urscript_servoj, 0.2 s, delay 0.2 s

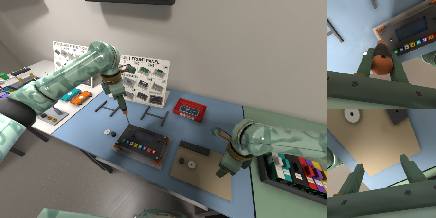R joints 78 55 -96 134 100 -100 56, 318 -207 97, -1 -1 -100, 83 -56 -1, 73. L joints 75 41 -60 97 127 -136 -133, 501 233 211, 1 -1 -100, -81 -58 0, 31. Torso joints 356. Base. Camera 139 8 574, 69 7 -72, 10 -100 0
servoj([1.3625, 0.9667, -1.6680, 2.3452, 1.7435, -1.7526, 0.9784]) # right
rq_move(85) # right
servoj([1.3135, 0.7138, -1.0451, 1.6921, 2.2169, -2.3779, -2.3263]) # left
rq_move(183) # left
set_torso([0.356])
set_base([0.000, 0.000, 0.0000])

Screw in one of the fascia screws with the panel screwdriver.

servoj([1.3631, 0.9664, -1.6679, 2.3451, 1.7445, -1.7532, 0.9786]) # right
servoj([1.3293, 0.7105, -1.0593, 1.6827, 2.2291, -2.3841, -2.3145]) # left
rq_move(255) # left
set_base([0.000, 0.000, -0.0006])
